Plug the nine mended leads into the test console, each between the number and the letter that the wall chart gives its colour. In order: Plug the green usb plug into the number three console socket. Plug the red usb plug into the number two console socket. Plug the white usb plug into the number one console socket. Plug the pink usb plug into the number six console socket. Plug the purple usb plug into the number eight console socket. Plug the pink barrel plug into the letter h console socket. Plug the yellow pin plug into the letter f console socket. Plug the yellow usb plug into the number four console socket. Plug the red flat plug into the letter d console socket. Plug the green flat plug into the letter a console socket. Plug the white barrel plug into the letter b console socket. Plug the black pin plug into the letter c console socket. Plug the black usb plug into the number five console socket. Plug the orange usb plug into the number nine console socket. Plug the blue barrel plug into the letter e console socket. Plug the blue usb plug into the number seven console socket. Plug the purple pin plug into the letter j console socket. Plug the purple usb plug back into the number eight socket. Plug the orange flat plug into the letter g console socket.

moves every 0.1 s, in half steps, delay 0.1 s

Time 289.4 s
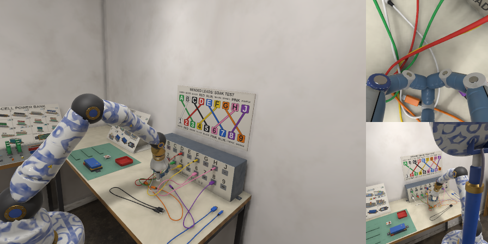C513 R479627472502593537583519448000t500493634i508503634m495504633e429527398

Ri496499497
hold
hold
Rt500502497m502498498
hold
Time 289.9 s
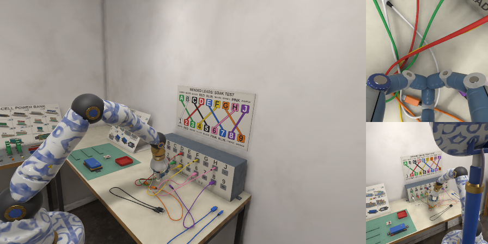C513 R479627472502593537583519448000t500493634i508503633m495505633e429527398

hold
hold
hold
hold
hold
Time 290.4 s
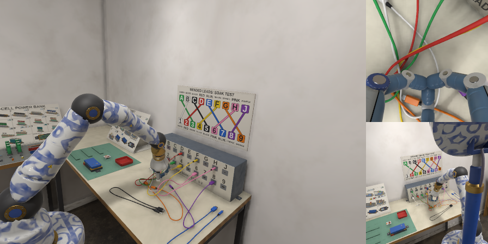C513 R479627472502593537583519448000t500492633i508503633m495505632e429527398

hold
Rt500503498
hold
hold
hold
